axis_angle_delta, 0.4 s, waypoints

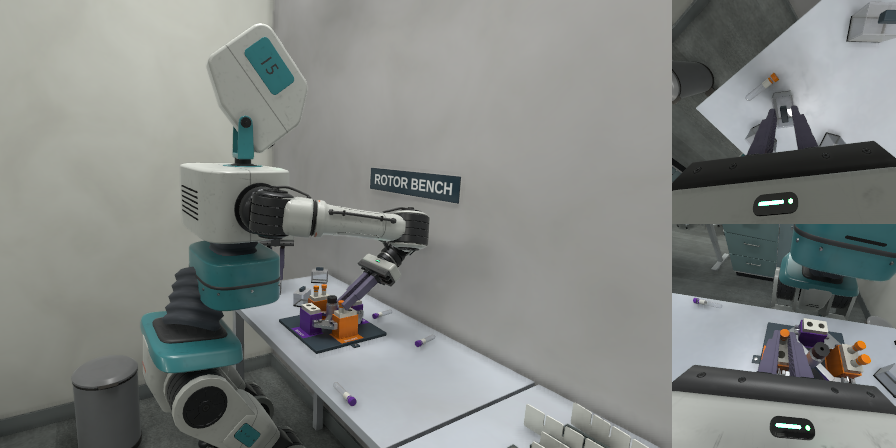R 314 -127 801, -81 0 -59, -1 100 1, 15. L 300 313 756, 0 0 -100, 89 -45 0, 28. Base. Camera -306 -1068 1232, 52 84 -18, 85 -52 3

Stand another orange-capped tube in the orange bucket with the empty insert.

right position: 0.0 0.0 -0.3; rotation: 0.20 -0.97 -0.16 0.5; gripper: 2.5
left position: 0.0 0.0 0.0; gripper: 0.7
base: 0.0 0.0 0.0
